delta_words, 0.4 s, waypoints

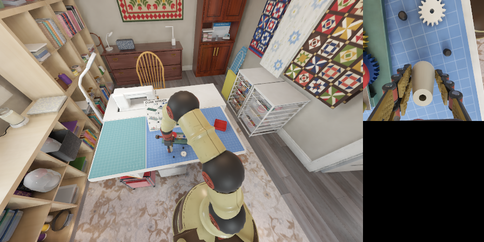R -95 927 474, 1 100 0, -5 0 -100, 44. Camera 988, 0 77 64, 100 0 0

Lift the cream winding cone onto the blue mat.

R down 17 close 10
